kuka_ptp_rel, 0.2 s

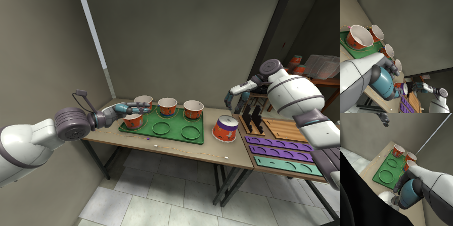R joints 87 42 -28 70 86 -100 -55, 816 -394 1043, -4 -1 -100, 31 95 -2, 14, tips 21 41 154, 29 75 154, 6 75 154. L joints 65 67 -40 132 61 -28 122, 641 107 1143, 13 -99 -6, -92 -14 38, 40, tips 21 -28 153, 33 -88 154, 9 -88 154. Torso joints 443. Base. Head 0 35. Camera 222 0 1416, 82 0 -57, 0 -100 0

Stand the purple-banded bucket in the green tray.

R: PTP_REL {A1 -1.72, A2 0.04, A3 0.22, A4 0.09, A5 -0.23, A6 1.43, A7 -2.32}
R: GRIP(33.9)
R: SET_thumb({thumb_x -0.1, thumb_y -7.5, thumb_z 0.0})
R: SET_index({index_x 0.0, index_y 7.4, index_z -0.1})
R: SET_middle({middle_x 0.0, middle_y 6.9, middle_z -0.1})
L: GRIP(40.6)
